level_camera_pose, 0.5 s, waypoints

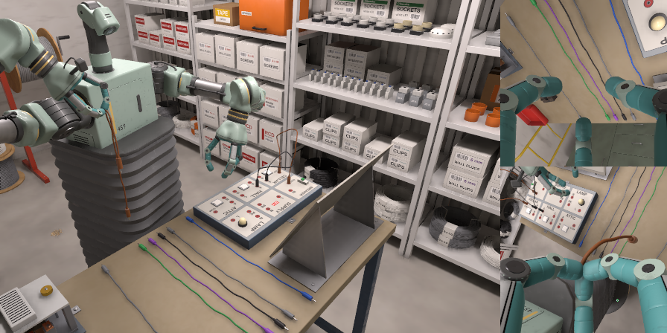R -369 352 877, 61 77 16, -58 58 -57, 0, tips 0 -9 134, 6 4 134, -6 4 134. L -89 567 951, -30 90 -32, 61 44 66, 50, tips 0 33 146, 28 -16 146, -29 -17 147. Base. Camera 841, -1 50 86, 100 1 0
R408588469561577516442558443000t500500500i500500500m500500500 L478642488470590468561544566050t500500500i500500500m500500500 B500500500

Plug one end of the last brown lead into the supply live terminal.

R437574474575564482453533418000t500507495i491494493m510494492
